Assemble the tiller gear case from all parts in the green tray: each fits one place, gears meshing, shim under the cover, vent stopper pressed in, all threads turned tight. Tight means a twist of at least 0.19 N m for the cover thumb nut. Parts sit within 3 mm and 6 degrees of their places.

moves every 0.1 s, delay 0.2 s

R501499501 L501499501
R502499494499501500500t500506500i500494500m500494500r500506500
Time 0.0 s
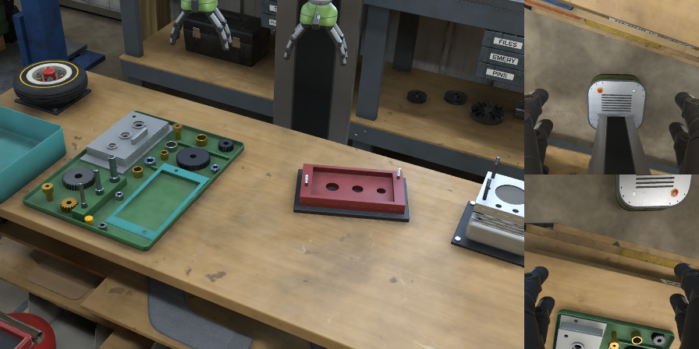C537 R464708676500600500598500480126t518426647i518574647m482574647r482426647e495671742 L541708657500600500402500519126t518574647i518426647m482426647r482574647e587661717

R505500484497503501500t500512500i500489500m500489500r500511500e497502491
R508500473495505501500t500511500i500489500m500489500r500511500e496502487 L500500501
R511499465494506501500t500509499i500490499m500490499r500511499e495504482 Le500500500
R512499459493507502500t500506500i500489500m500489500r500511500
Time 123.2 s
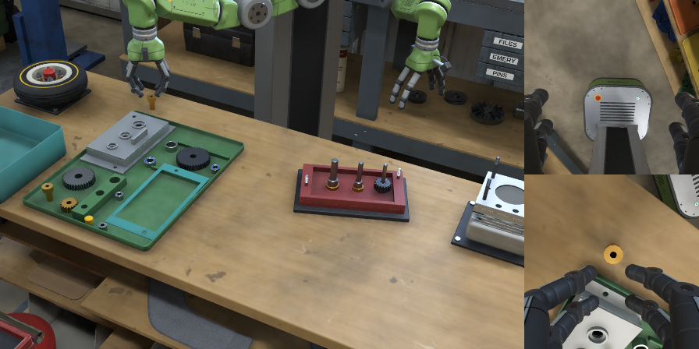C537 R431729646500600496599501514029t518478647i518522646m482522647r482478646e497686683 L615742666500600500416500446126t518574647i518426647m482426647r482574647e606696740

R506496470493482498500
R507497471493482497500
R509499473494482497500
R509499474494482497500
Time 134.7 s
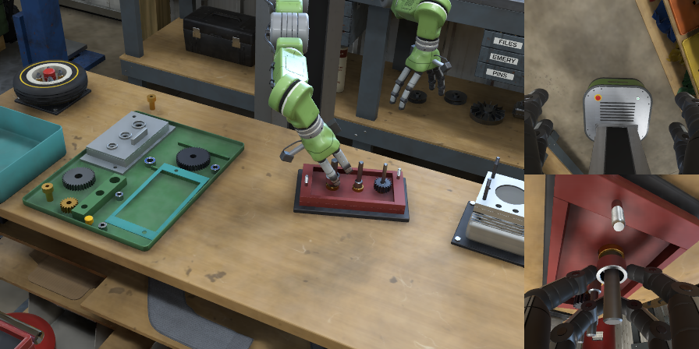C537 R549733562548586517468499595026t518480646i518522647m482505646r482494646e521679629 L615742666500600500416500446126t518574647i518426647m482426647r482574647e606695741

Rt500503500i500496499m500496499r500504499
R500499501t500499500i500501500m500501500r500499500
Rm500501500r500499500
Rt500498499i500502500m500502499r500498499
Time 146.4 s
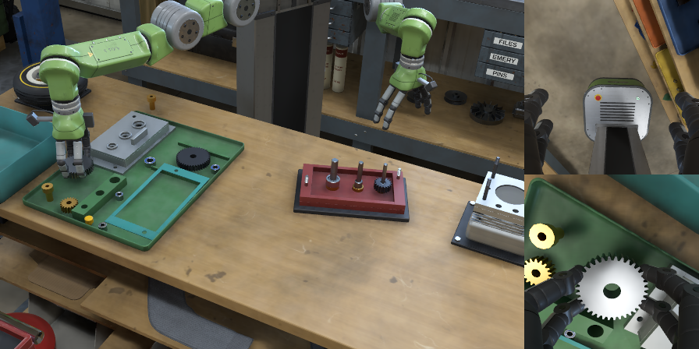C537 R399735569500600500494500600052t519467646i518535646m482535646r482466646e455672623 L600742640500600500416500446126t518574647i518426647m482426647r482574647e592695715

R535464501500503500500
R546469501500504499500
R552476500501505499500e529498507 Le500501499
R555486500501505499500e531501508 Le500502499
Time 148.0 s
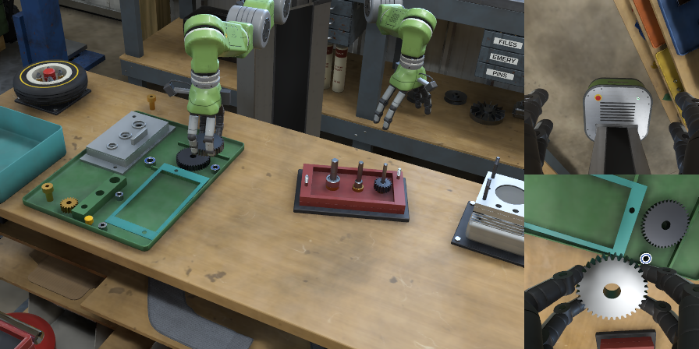C537 R475716565499600500516500599052t519467646i518535646m482535646r482466646e497679635 L600742640500600500416500446126t518574647i518426647m482426647r482574647e592697715

R557498500501505499500i501453479m501453479r501547479
R557498500501505500500t499532489i501453479m501453479r501547479
R557498500500505500500i501453479m501453479r501547479
R557499500499505499500i501453479m501453479r501547479 Le500495501
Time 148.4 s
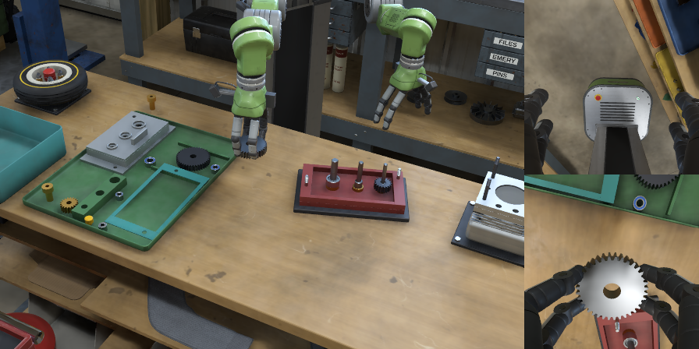C537 R501716563499600500524500597052t519467646i518535646m482535646r482466646e506680636 L600742640500600500416500446126t518574647i518426647m482426647r482574647e592697715

R557498500499505499500i501453479m501453479r501547479
R557497500500505499500i502453479m502453479r502547479
R557497500500504499500i502453479m502453479r502547479
R557498500500504499500i502453479m502453479r502547479
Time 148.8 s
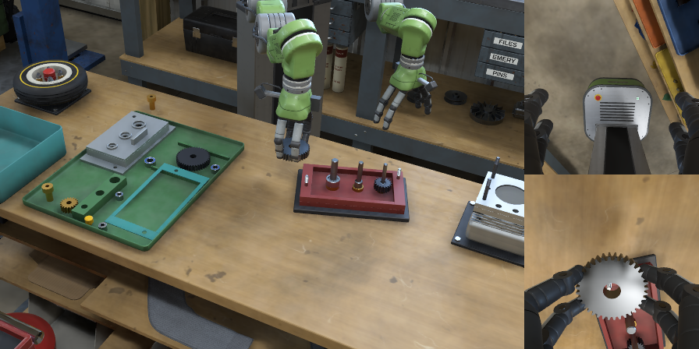C537 R525716562499600500531500595052t519467646i518535646m482535646r482466646e514681633 L600742640500600500416500446126t518574647i518426647m482426647r482574647e592695715

R556498500499505499500i502453479m502453479r502547479
R549498500499504499500i502453479m502453479r502547479
R538499500499503499500i502453479m502453479r502547479
R524503501500502499500i502453479m502453479r502547479
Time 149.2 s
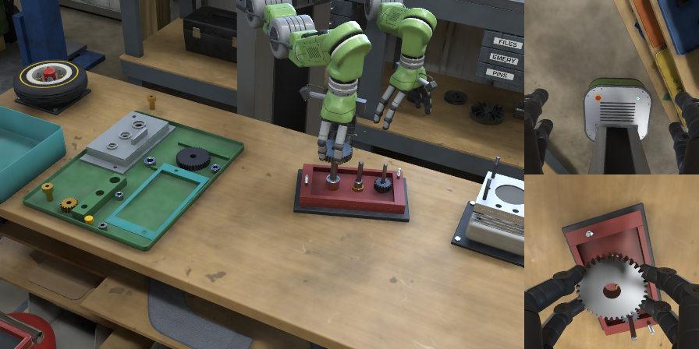C537 R549716560499600500538500593052t519467646i518535646m482535646r482466646e524681628 L600742640500600500416500446126t518574647i518426647m482426647r482574647e592695715

R512506501i502453479m502453479r502547479
R503504501i502453479m502453479r502547479
Ri502453479m502453479r502547479
Ri502453479m502453479r502547479
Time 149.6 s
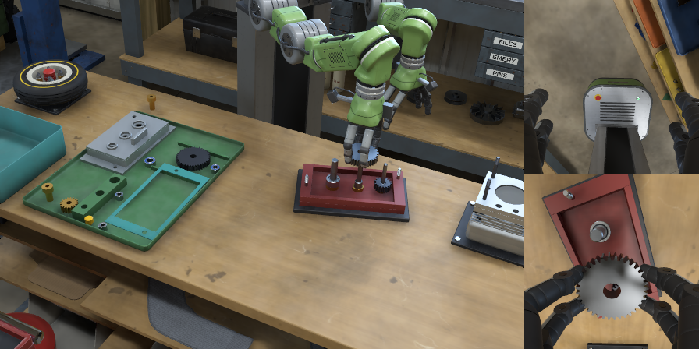C537 R561718560500600501541500591052t519467646i518535646m482535646r482466646e530683625 L600742640500600500416500446126t518574647i518426647m482426647r482574647e592695715

Ri502453479m502453479r502547479
Ri502453479m502453479r502547479
Ri502453479m502453479r502547479
R500498501i502453479m502453479r502547479
Ri502453479m502453479r502547479
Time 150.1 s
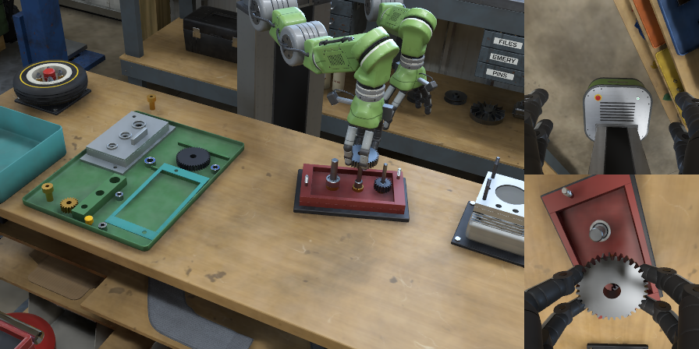C537 R560719560500600500540500591052t519467646i518535646m482535646r482466646e530683625 L600742640500600500416500446126t518574647i518426647m482426647r482574647e592695715

Ri502453479m502453479r502547479
Ri502453479m502453479r502547479
Ri502453479m502453479r502547479
Ri502453479m502453479r502547479
R499501502i502453479m502453479r502547479
R499505502i502453479m502453479r502547479
R500510502500499500500i502453479m502453479r502547479
R500514502i502453479m502453479r502547479e499508502
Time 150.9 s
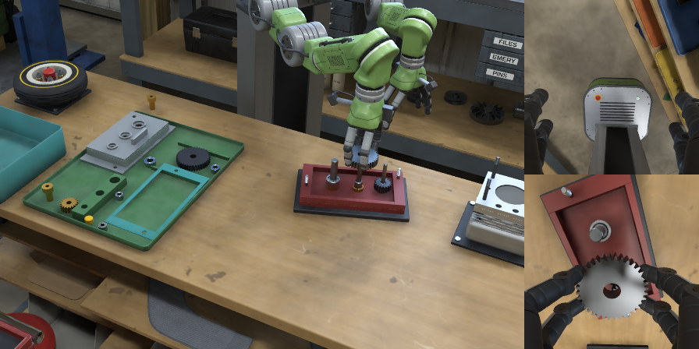C537 R560720560500600500540500591052t519467646i518535646m482535646r482466646e530684625 L600742640500600500416500446126t518574647i518426647m482426647r482574647e592695715

R500518502i502453479m502453479r502547479e499507504
R500519501i502453479m502453479r502547479e499508504
R500517501i503453479m503453479r503547479
R499514501i503453479m503453479r503547479
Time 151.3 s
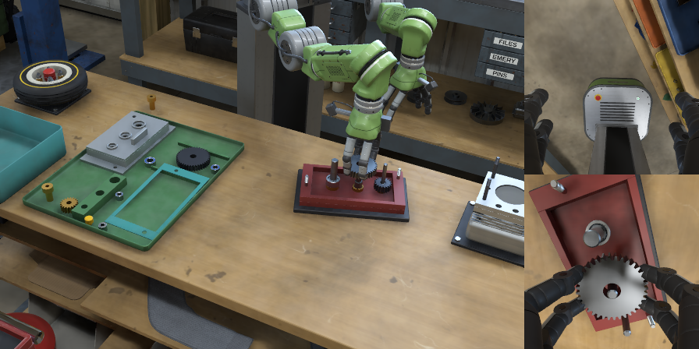C537 R560726560500600501539499592052t519467646i518535646m482535646r482466646e529687626 L600742640500600500416500446126t518574647i518426647m482426647r482574647e592695715

R500509501i503453479m503453479r503547479
R500506501i503453479m503453479r503547479
R500504502i503453479m503453479r503547479
R499504502i503453479m503453479r503547479
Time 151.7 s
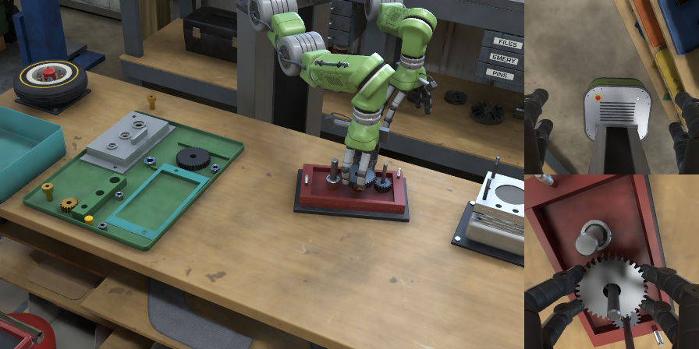C537 R560733560500600501540500592052t519467646i518535646m482535646r482466646e529691627 L600742640500600500416500446126t518574647i518426647m482426647r482574647e592695715

R499502501i503453479m503453479r503547479
Ri503453479m503453479r503547479
Ri503453479m503453479r503547479
Ri503453479m503453479r503547479
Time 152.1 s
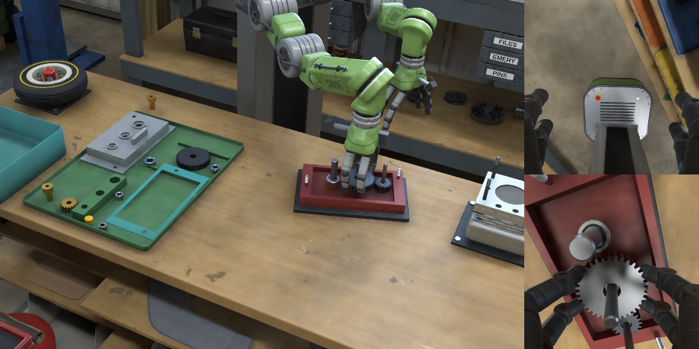C537 R560736560500600500540500592052t519467646i518535646m482535646r482466646e529693627 L600742640500600500416500446126t518574647i518426647m482426647r482574647e592695715

Ri503453479m503453479r503547479
R500499502i503453478m503453479r503547479
R500501502i503453478m503453479r503547479
R500503501i503453479m503453479r503547479
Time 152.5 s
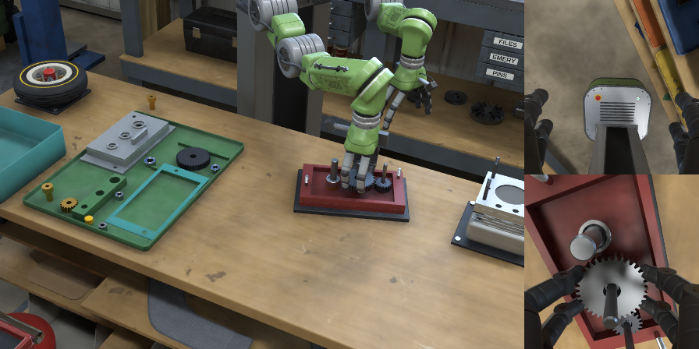C537 R560736560500600500540500592052t519467646i518535646m482535646r482466646e528693627 L600742640500600500416500446126t518574647i518426647m482426647r482574647e592695715

R500502501i503453479m503453479r503547479
R500501501t499517496i502474493m502474493r502526493
Rt500499500i500499500m500499500r500501500
Ri500501500m500501500r500499500
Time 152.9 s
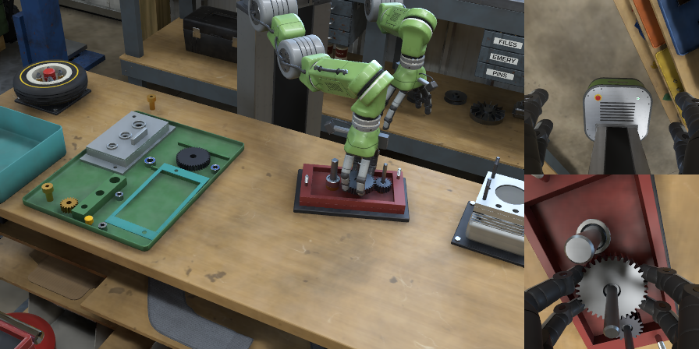C537 R560737560500600500539500592052t519467646i518535646m482535646r482465646e528694627 L600742640500600500416500446126t518574647i518426647m482426647r482574647e592695715

Rt500499500i500501500m500501500r500499500
Rt500499500i500501500m500501500r500499500
Rt500498500i500501500m500502500r500498500
Rt500491500i500508500m500508500r500492500
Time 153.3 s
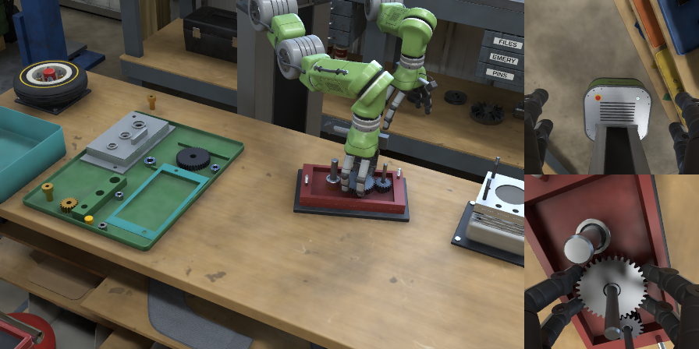C537 R560737560500600500540500592058t519464646i518537646m482538646r482463646e528694627 L600742640500600500416500446126t518574647i518426647m482426647r482574647e592695715

Rt499490500i500509500m500509500r500491500
R499500501t499494500i500507500m500505500r500494500
Ri500502500r500498500
hold
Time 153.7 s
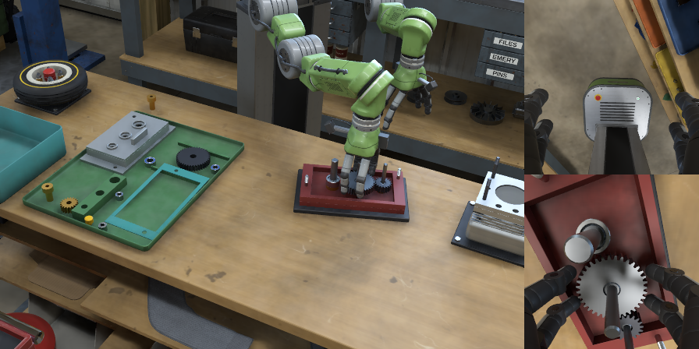C537 R560737560500600500540500592074t519455646i518545647m482545647r482455647e529694627 L600742640500600500416500446126t518574647i518426647m482426647r482574647e592695715

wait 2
R500491501
R500482501
R499473501
R497469501500502500500t500503500i500497500m500497500r500503500
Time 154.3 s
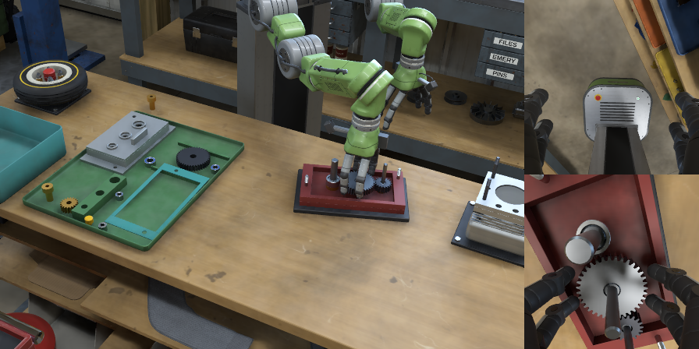C537 R560737560500600500540500592075t518455646i518545647m482545647r482455647e529693627 L600742640500600500416500446126t518574647i518426647m482426647r482574647e592695715

R490467498499507498500t500509500i500492500m500492500r500508500
R482468495498512496500t500513500i500488500m500488500r500512500
R475476491498515495500t500512500i500488500m500488500r500512500
R472486489497517495500t500511500i500488500m500488500r500512500
